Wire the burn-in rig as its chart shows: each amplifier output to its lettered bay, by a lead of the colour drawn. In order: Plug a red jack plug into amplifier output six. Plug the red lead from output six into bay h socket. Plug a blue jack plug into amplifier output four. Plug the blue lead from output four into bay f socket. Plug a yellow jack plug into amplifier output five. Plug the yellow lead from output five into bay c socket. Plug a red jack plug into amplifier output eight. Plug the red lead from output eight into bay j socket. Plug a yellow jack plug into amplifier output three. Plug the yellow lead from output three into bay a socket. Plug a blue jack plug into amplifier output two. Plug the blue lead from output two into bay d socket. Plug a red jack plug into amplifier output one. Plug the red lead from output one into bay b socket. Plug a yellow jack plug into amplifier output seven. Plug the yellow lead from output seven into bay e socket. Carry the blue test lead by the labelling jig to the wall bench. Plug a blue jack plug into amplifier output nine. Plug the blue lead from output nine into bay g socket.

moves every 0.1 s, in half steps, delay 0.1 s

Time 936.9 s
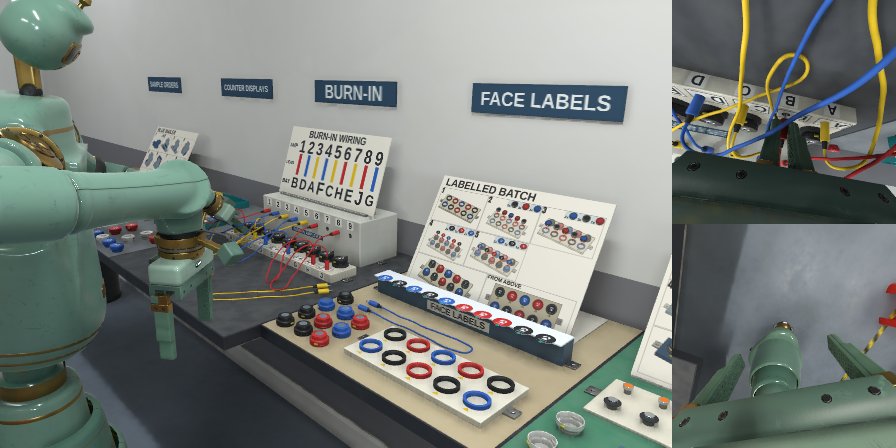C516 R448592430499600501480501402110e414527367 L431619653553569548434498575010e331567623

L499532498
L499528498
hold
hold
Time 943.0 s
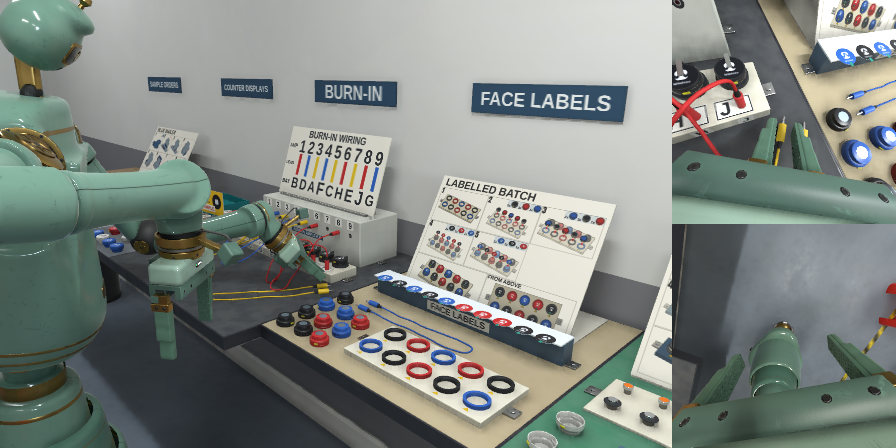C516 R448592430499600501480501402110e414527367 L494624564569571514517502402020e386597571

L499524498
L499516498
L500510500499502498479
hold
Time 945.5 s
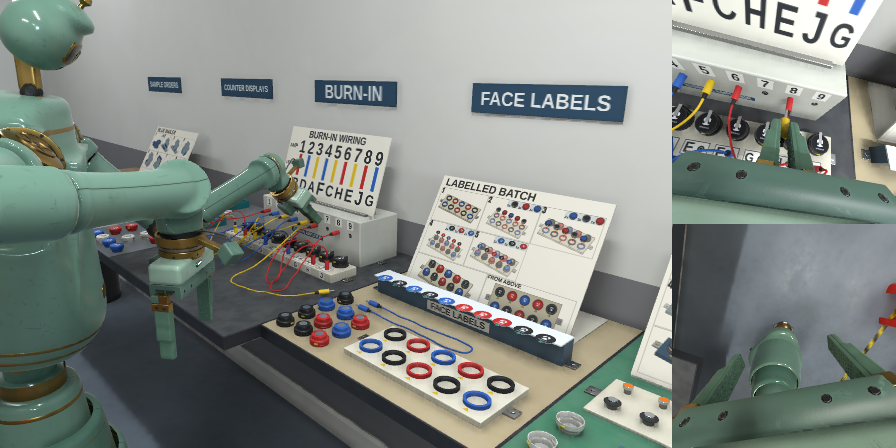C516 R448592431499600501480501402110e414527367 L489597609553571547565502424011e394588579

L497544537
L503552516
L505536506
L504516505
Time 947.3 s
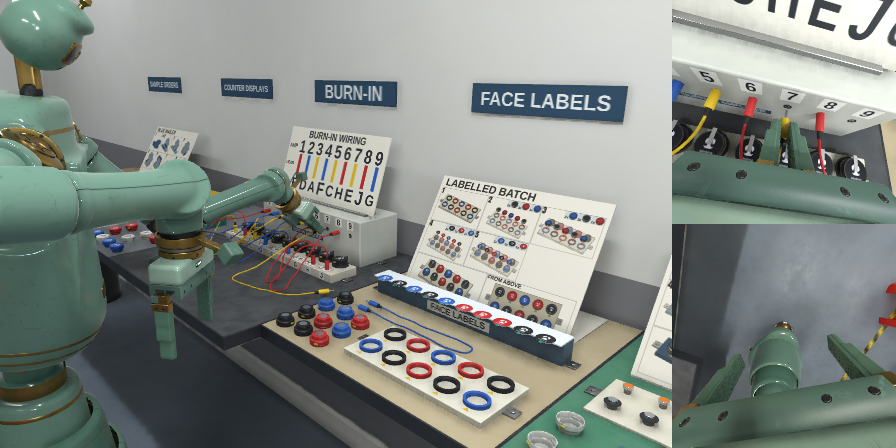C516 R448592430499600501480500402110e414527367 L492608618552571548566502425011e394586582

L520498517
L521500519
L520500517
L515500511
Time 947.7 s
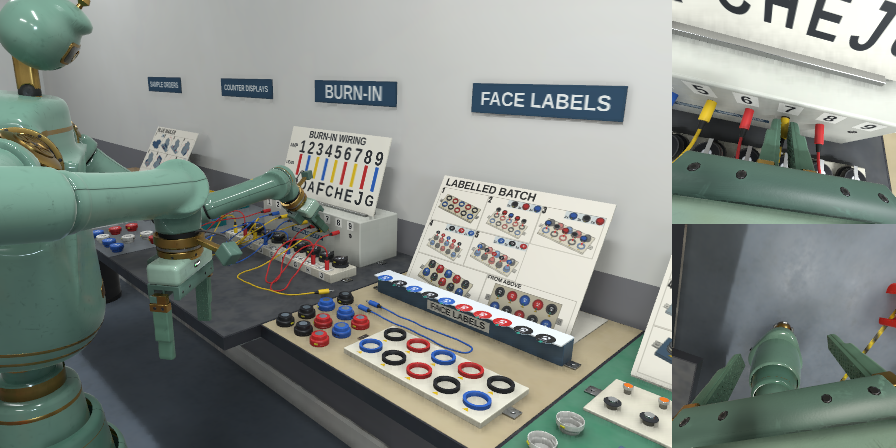C516 R448592430499600501480501402110e414527367 L494608621551572547566502425011e397583583

hold
hold
L505500503
L499500498
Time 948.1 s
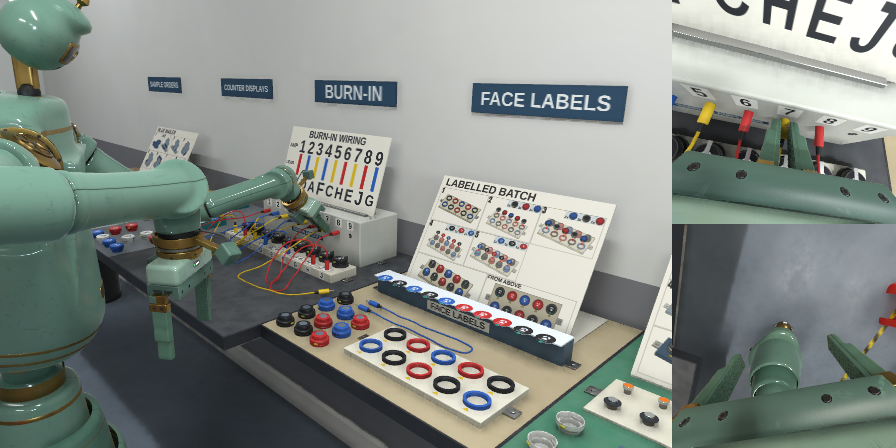C516 R448592430499600501480501402110e414527367 L494608621551572547566502425010e396583583

L497500497
L497498497
hold
hold
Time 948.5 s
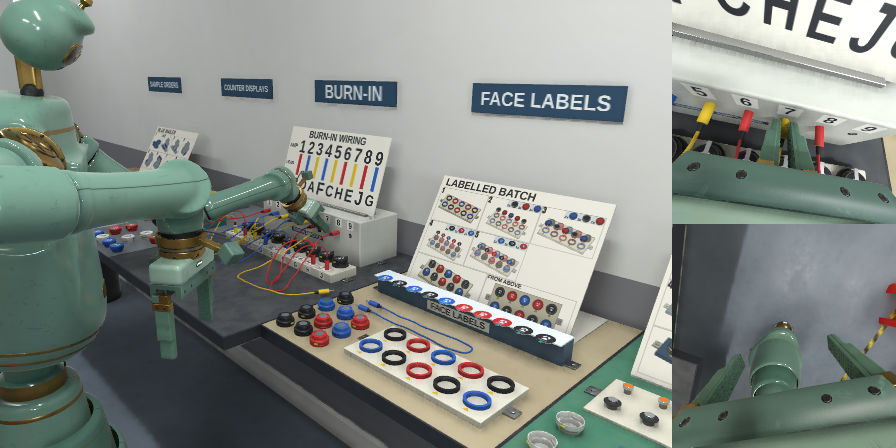C516 R449592431499600501480500402110e414527367 L494608621552571548566502425010e396584583

L497498497499500498510
hold
hold
hold
L493492495
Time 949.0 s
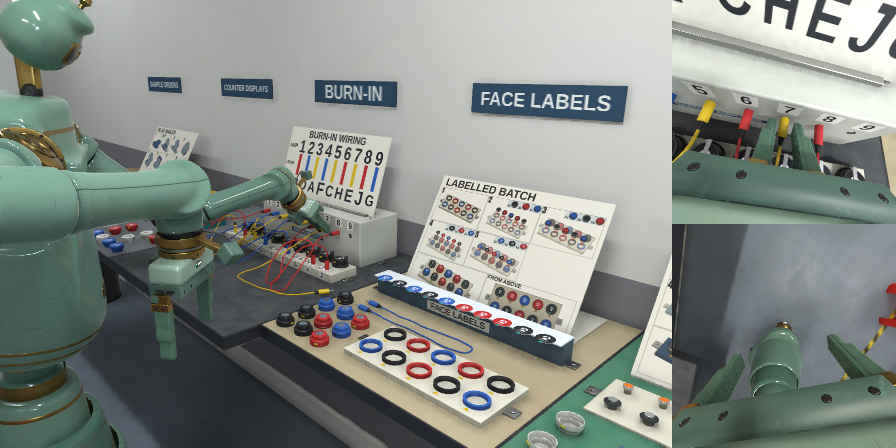C516 R448592430499600501480501402110e414527367 L494608620553571547566501425020e395584583

L483478486500502500500
L475464474500506500500e484516500
L470456468501508502500
L477462459500514503500
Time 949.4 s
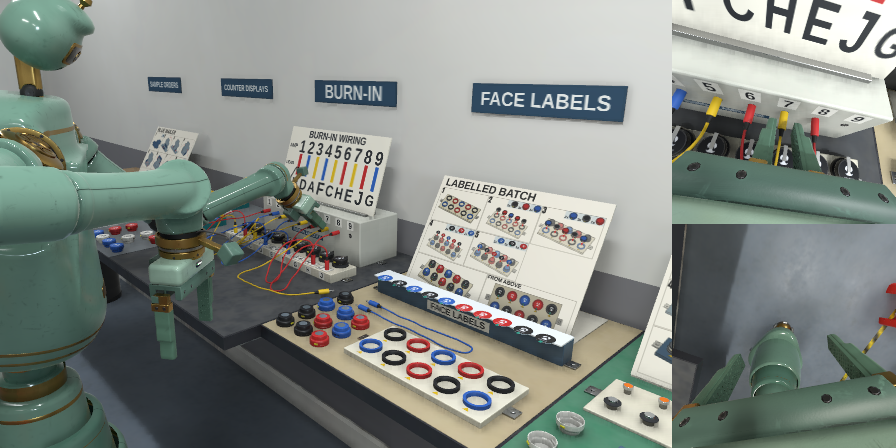C516 R448592430499600501480501402110e414527367 L490602616554571546564501423020e392588582

L496478440498518501500
L509490418498520501500
L513496393500522503500
L513498380501524502500
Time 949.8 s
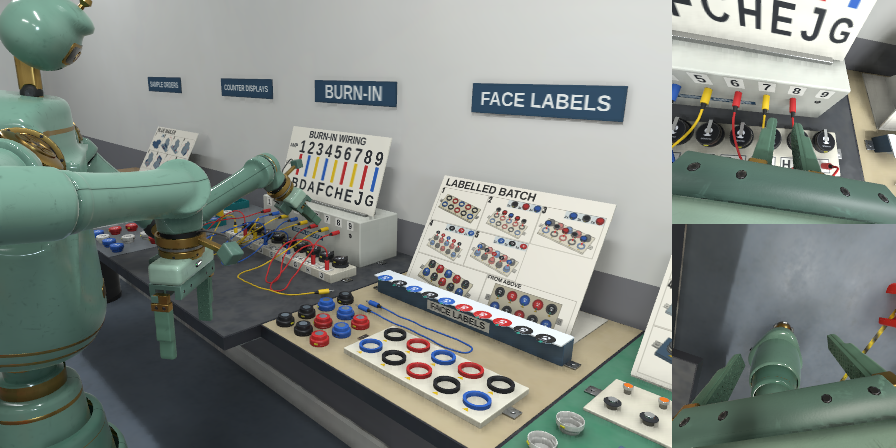C516 R448592430499600501480500402110e414527367 L489598601559572537552501415020e392591576

L513498378500524500500e506508458
L515498376499522498500e507504459
L516498378499522498500e510502457
L514508388502520499500e507502459
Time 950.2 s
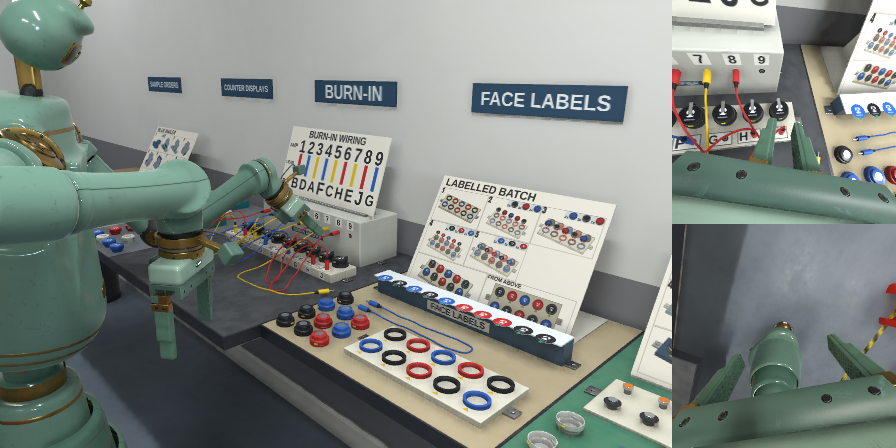C516 R448592430499600501480500402110e414527367 L493597570565571525534501406020e394592566

L511526403502516499500e499504469
L508550432499510498500e490510485
L502576469499506498500
L499582490
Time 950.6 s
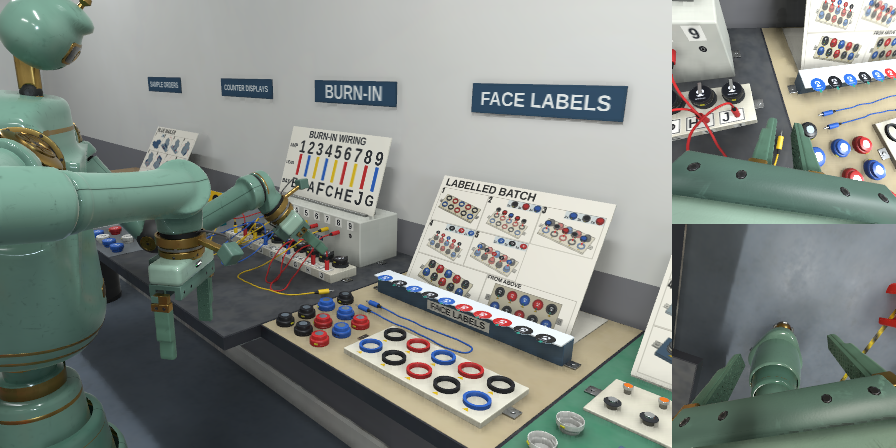C516 R448592430499600501480500402110e414527367 L495606554568571520527502404020e392594562

L500570500
L498550501
L498524501
L498508501
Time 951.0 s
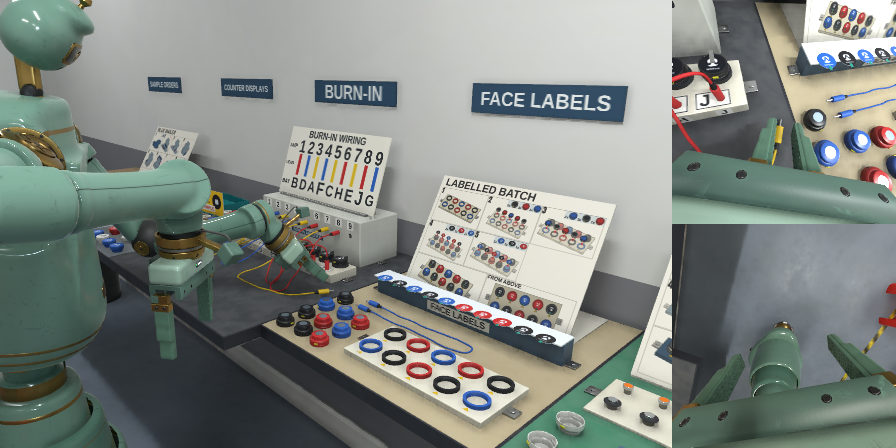C516 R448592430499600501480500402110e414527367 L495619554568570520526502403020e390596563

hold
hold
hold
hold
L498514501
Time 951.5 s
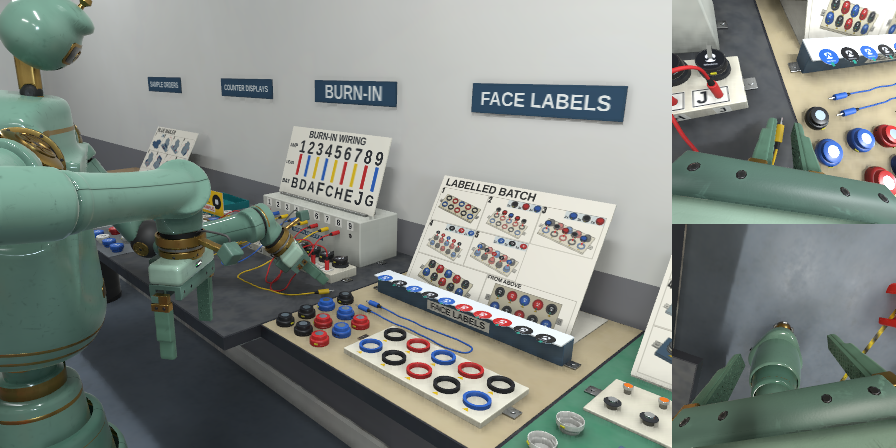C516 R448592430499600501480500402110e414527367 L495620554568570519526502403020e390596563

L500530503
L500532503
L498524501
L499516498
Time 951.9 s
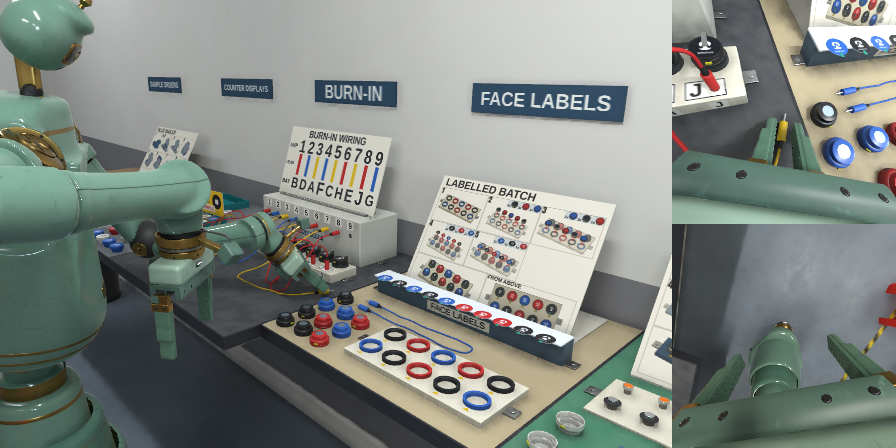C516 R448592430499600501480500402110e414527367 L495626555568571520526502403020e389596563

L499510498500500500479
hold
hold
hold
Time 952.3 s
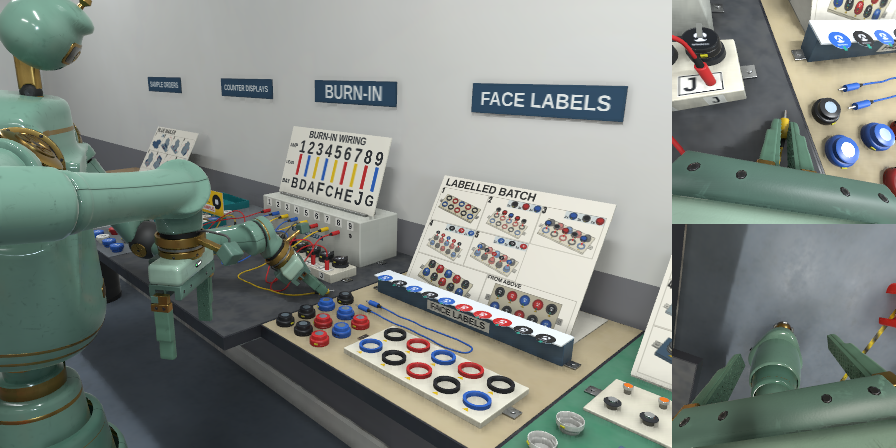C516 R448592430499600501480501402110e414527367 L495628554568570519526502403010e389597563

hold
L498486501
L496472498e504498502
L483460483e496504495
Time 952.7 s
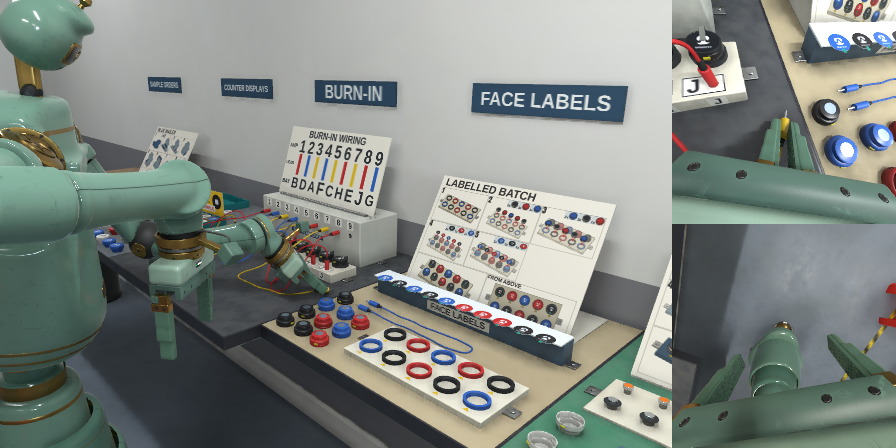C516 R448592430499600501480500402110e414527367 L495625554568571519526502403010e389597563

L468452472
L469438474
L478424484501500502500
L486408499508506503500
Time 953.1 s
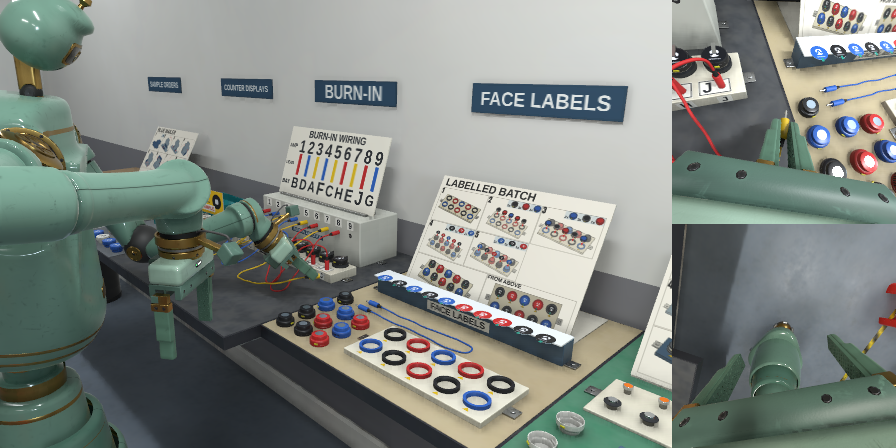C516 R448592430499600501480501402110e414527367 L489611549568571519525502403010e387598559

L489400518519516507500
L481416551539532514500e524478534
L470442581558548521500e510482576
L463470601570562526500e492482604
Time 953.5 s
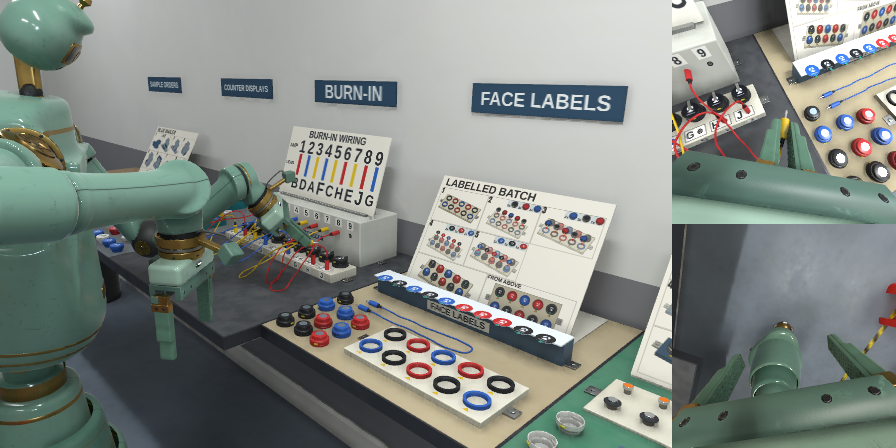C516 R448592430499600501480501402110e414527367 L484594559566571523501531405010e391594566

L458490610577568531500e474478623
L455498616580570534500
L455500616578570538500
L456500615575572541500
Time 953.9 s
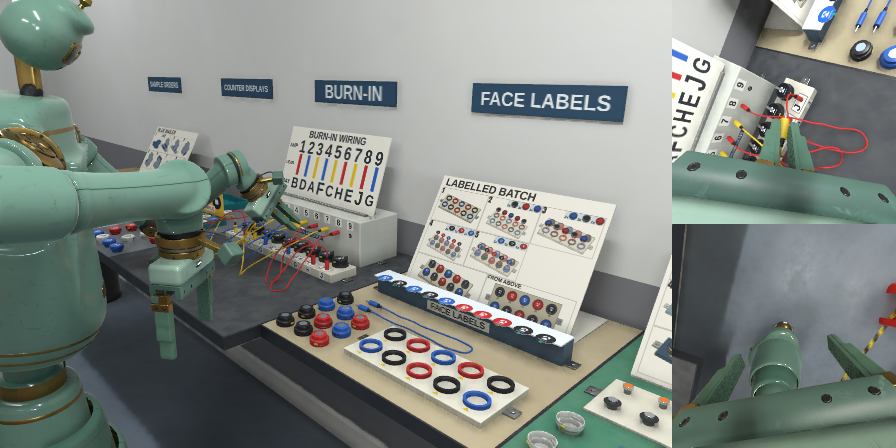C516 R448592430499600501480501402110e414527367 L475593584562572532446569452010e383588594

L456500615574570542500
L456500615572570543500
L457498612571570545500
L458502605569570546500
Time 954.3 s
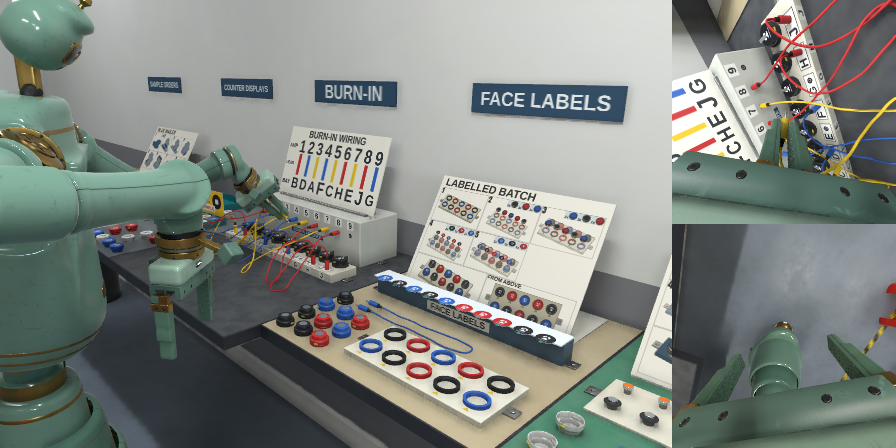C516 R448592430499600501480501402110e414527367 L465593609557572540418550526010e370573615

L464510590566568546500
L476532561555556539500
L488558532542542533500
L496576511524524519500
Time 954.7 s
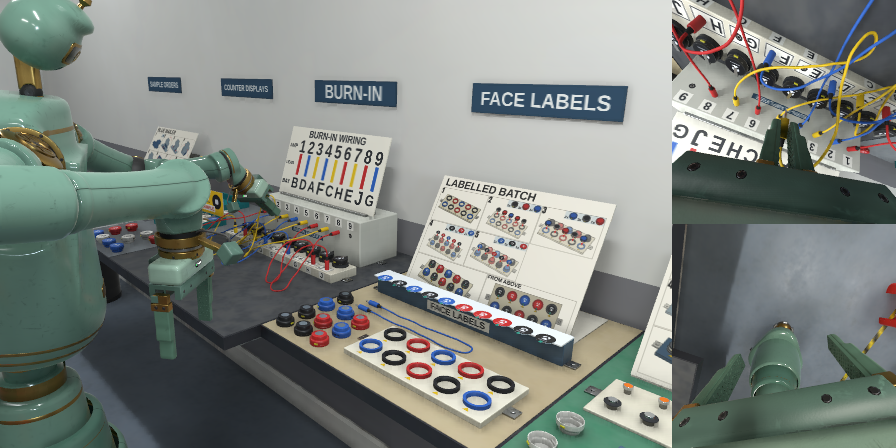C516 R448592430499600501480501402110e414527367 L460600624553571546431504572010e363567622

L498584501511510506500
L497568497
L498546494
L498522489
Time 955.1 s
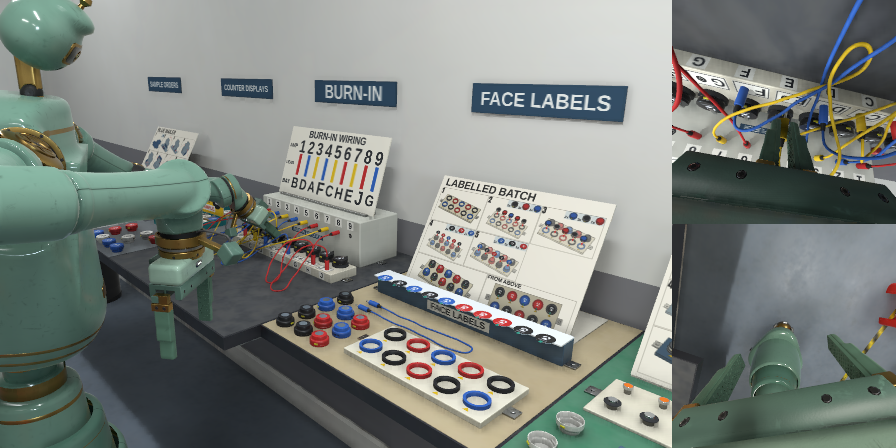C516 R448592431499600501480500402110e414527367 L459615624553571547434499575010e362572619

L498506486
L500498487
hold
hold
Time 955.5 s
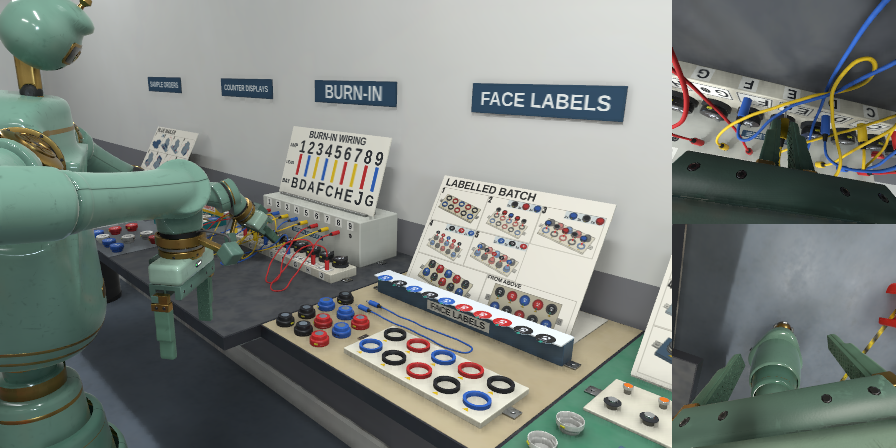C516 R448592430499600501480500402110e414527367 L459616621553571547434499575010e362573619

L500500500
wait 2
L498502501
L498506501
L498508501
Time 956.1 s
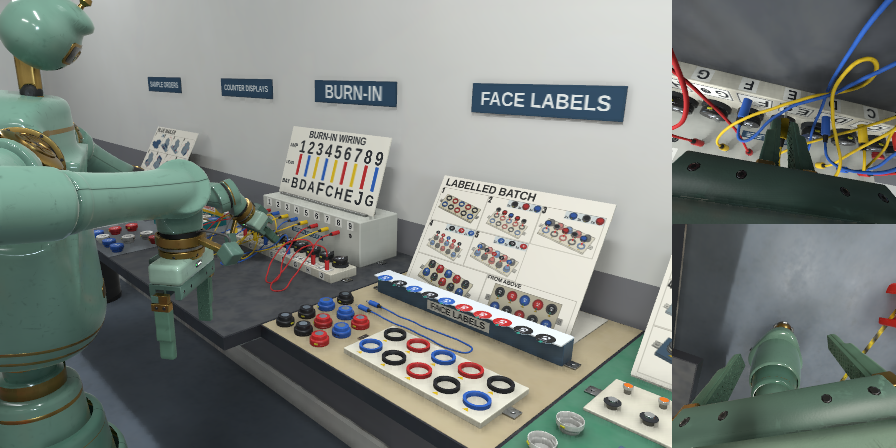C516 R448592430499600501480500402110e414527367 L459617622553571547434499575010e362573619

L497510500
L497510500
L499512498
hold
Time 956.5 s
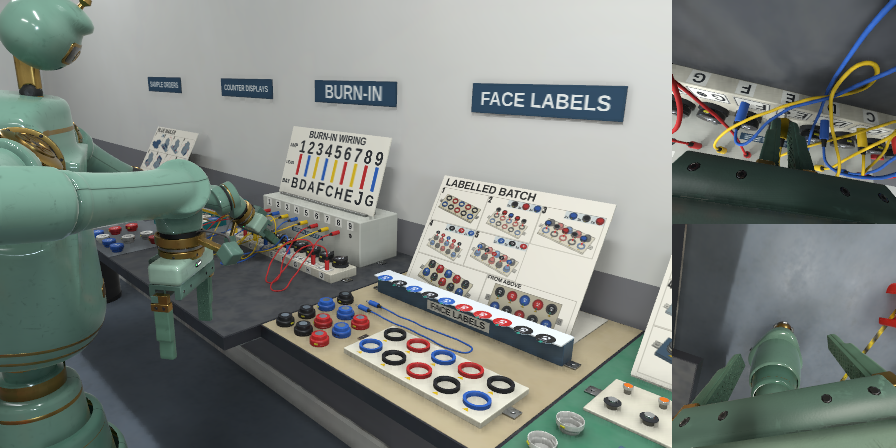C516 R448592430499600501480501402110e414527367 L459618622553570548434499575010e362573618

hold
hold
L499514498
L499524498
L499526498
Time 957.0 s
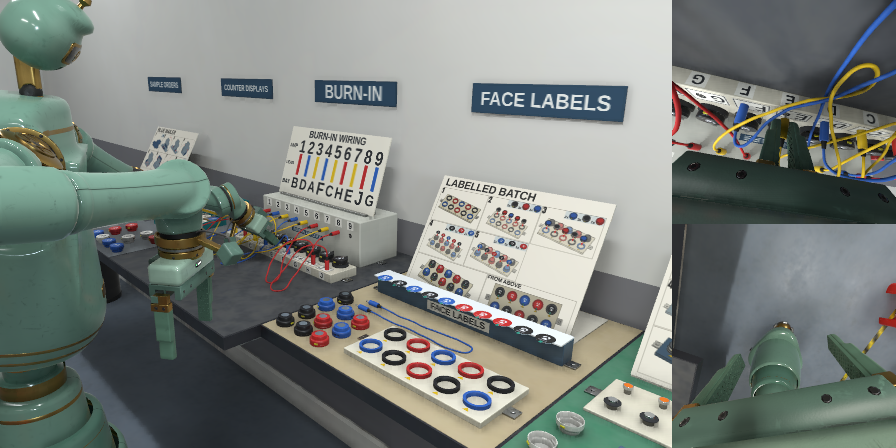C516 R448592430499600501480501402110e414527367 L459619622554569548434499575010e361574618

L499532498
L499530498
L499524498
hold
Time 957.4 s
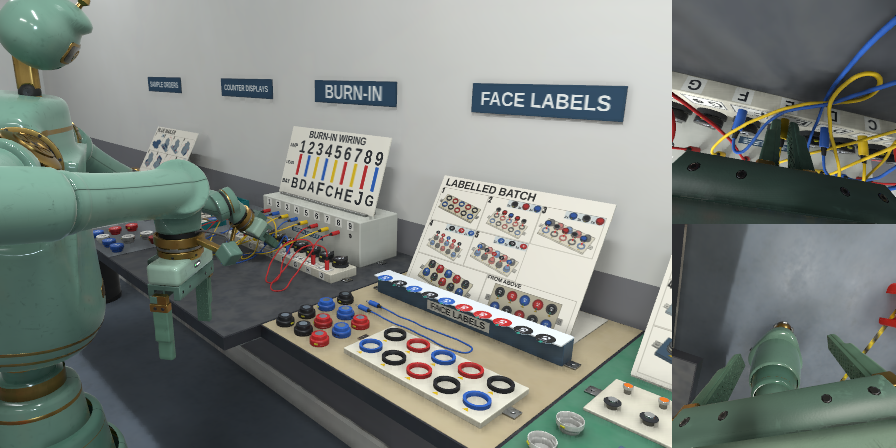C516 R448592430499600501480501402110e414527367 L459620622554568549434499575010e361574618

hold
L499510498
L499498498
L499496498
hold
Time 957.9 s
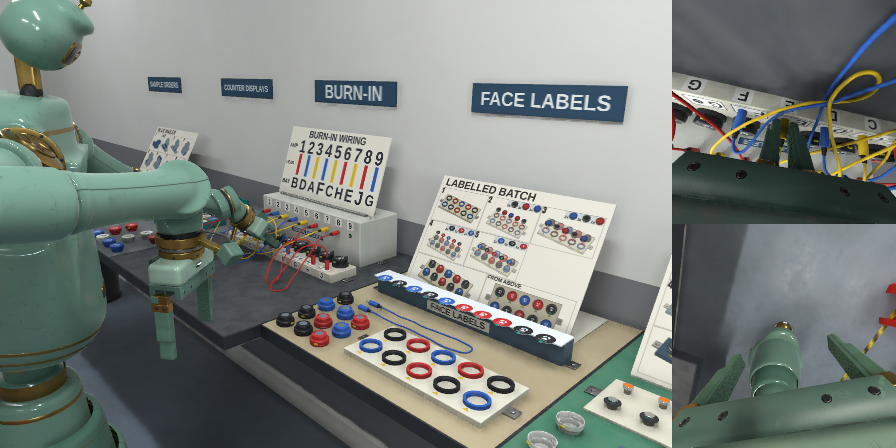C516 R449592431499600501480500402110e414527367 L459620622553571547434499575010e362574618

hold
hold
L497496497500500500510
hold
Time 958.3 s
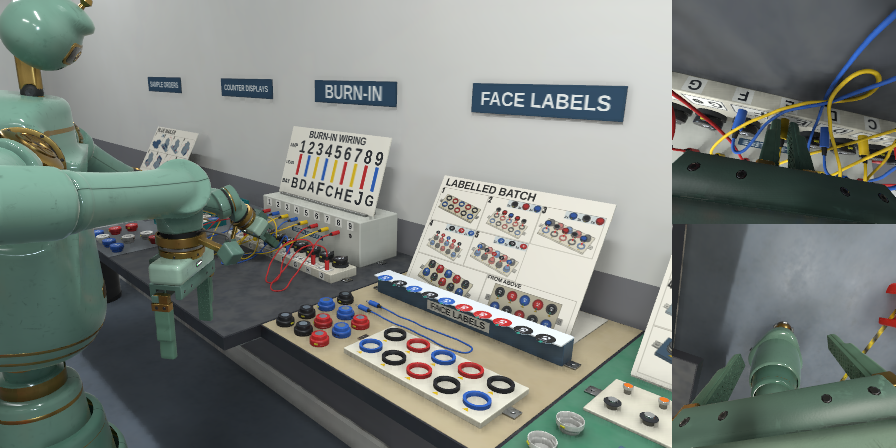C516 R448592431499600501480500402110e414527367 L459620622553570547434499575016e362574618

hold
hold
L500498500
L491486492
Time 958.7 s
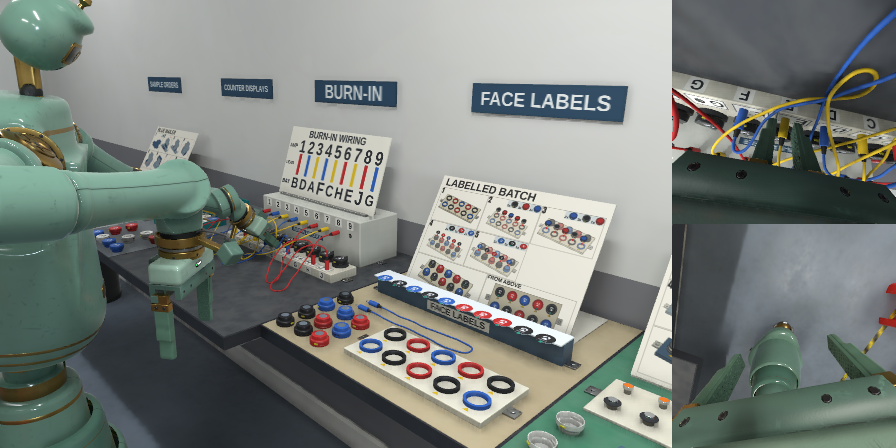C516 R448592431499600501480500402110e414527367 L459620622553571547434499575020e362574618

L480470483497498500500
L475448477488486495500
L476428478475472490503
L489418481457452484500
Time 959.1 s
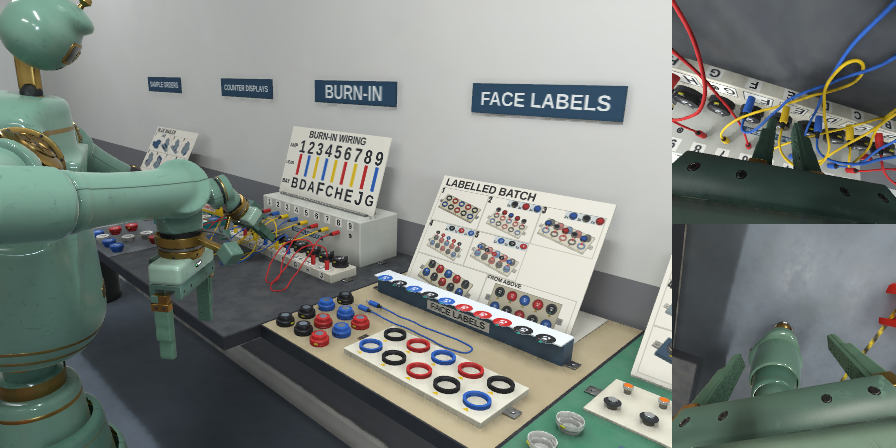C516 R448592430499600501480500402110e414527367 L454609617551573546427509568020e359572620

L506420479442432479500
L521442466436420478500
L532470454436414481500
L536486447439408484500
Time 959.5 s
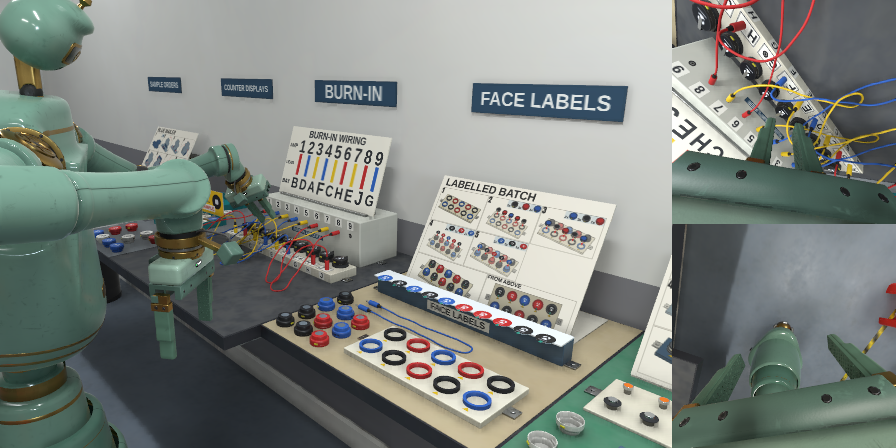C516 R448592430499600501480500402110e414527367 L458597610540584536409541505023e372573615

L538494443443406486500
L538496440447402488500
L537494442451402492500
L537494442455400497500
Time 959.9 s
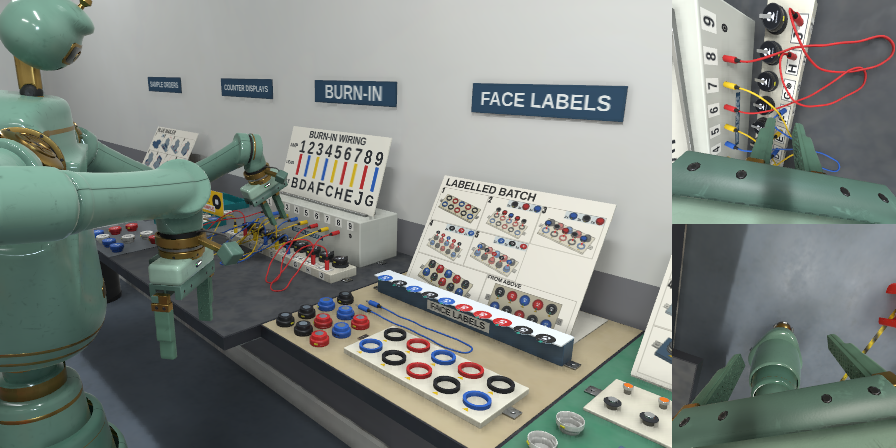C516 R448592430499600501480500402110e414527367 L466595597526594524439535429023e389572604

L537496442457398500500
L537494442463396503500
L537492442467394505500
L535492443472398508500
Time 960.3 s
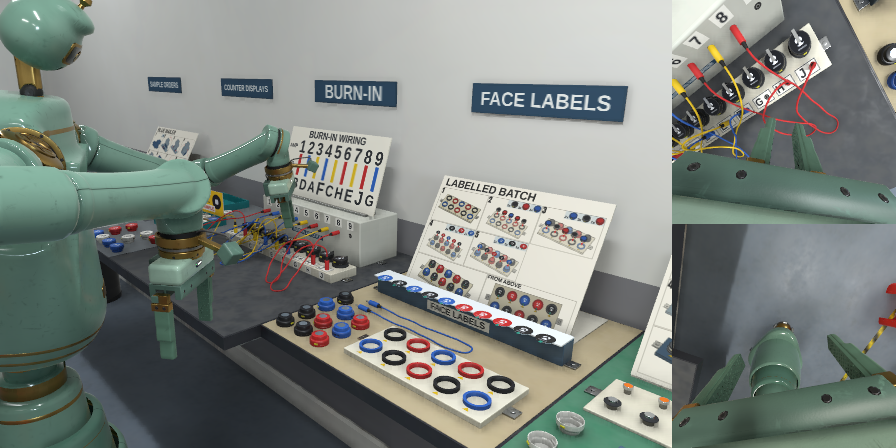C516 R448592430499600501480500402110e414527367 L475595584511599510511509401023e403564595

L534494447477406510500
L527494458484428509500
L519494470490452506500
L510496484494474502500
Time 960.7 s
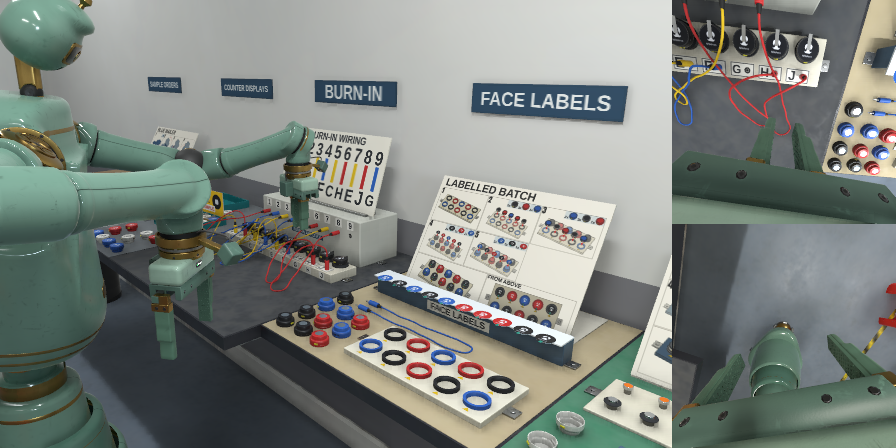C516 R448592430499600501480500402110e414527367 L481593575500600501563500422023e412555586

hold
hold
L498500501500500500500
hold
B500498500
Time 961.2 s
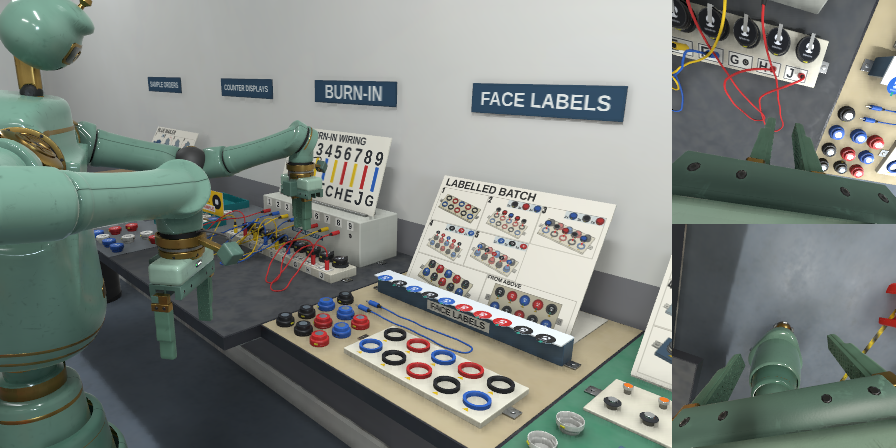C516 R448592430499600501480500402110e414527367 L482594574500600500566500425023e412555586

B502493500
B505486500
B508478500
B511470500
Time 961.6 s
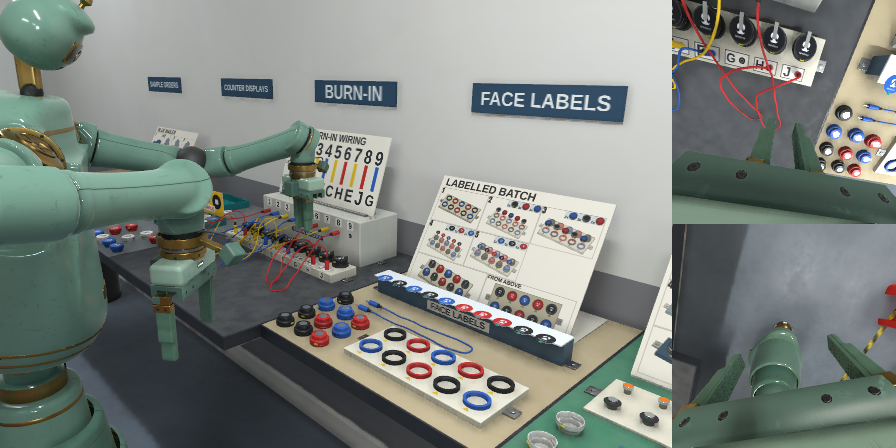C516 R451592427499600500480500402110e418527362 L484593571500600500566500425023e416555581

B513463500
B515457500
B518452500
B520447499
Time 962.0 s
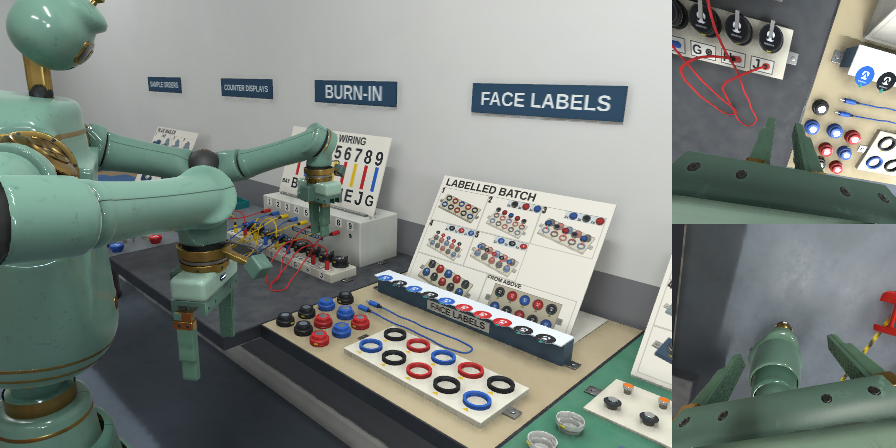C516 R463592413499600501480500402110e431527347 L497593557500600500566500425023e429555566

B521442499
B522439500
B523437500
B523435499
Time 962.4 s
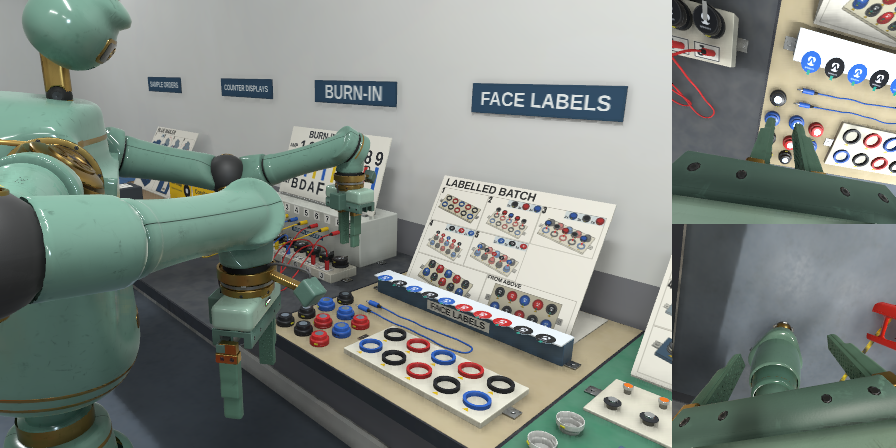C516 R484592389499600501480500402110e450527326 L517593533500600500566500425023e448555544

B523435499
B523436500
B523438500
B522440500
